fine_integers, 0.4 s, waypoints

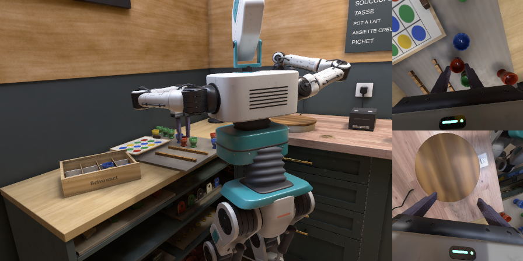R 338 -384 213, 0 0 -100, 0 100 0, 128. L 502 130 70, 0 0 -100, 27 -96 0, 46. Base. Camera -813 595 457, 90 -37 -25, -39 -92 -5
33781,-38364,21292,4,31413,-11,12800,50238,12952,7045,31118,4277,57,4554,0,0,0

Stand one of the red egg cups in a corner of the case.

33781,-38364,21292,3,31413,-12,12800,50236,12950,8590,31120,4276,64,3519,-6,0,0
